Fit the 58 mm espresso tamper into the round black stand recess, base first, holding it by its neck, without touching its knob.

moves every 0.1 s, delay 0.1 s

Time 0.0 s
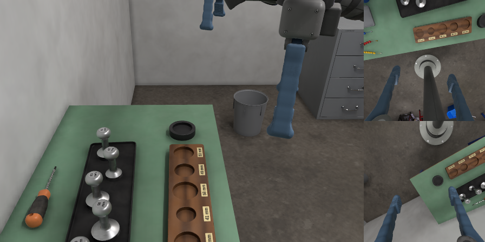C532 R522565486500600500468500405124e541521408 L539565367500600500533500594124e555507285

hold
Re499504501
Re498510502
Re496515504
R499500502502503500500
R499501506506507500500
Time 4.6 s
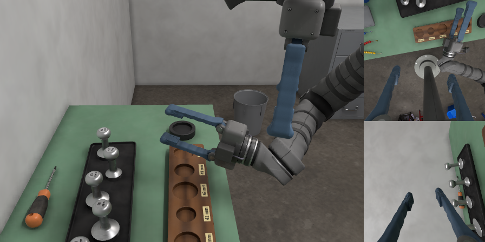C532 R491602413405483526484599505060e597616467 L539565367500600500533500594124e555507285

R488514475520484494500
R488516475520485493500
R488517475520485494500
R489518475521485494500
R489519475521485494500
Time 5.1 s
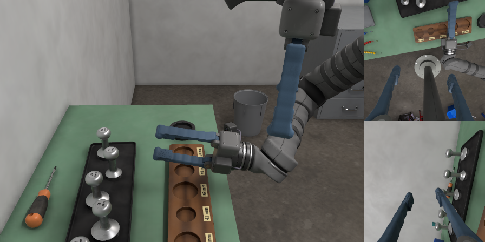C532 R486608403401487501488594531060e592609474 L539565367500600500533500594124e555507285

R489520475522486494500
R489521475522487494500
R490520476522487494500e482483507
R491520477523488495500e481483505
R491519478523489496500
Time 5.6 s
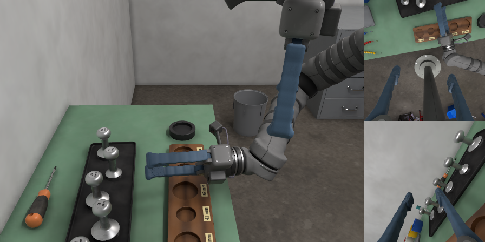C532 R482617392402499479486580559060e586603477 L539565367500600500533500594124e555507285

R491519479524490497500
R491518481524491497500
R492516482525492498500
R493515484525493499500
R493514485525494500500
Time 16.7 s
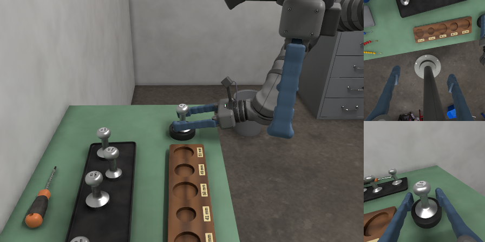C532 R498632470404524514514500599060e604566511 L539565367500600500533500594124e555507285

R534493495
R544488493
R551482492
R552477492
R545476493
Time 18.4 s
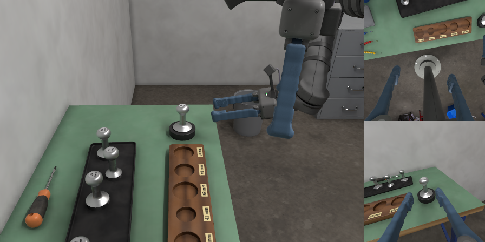C532 R524621466404524514514500599060e615554516 L539565367500600500533500594124e555507285

done
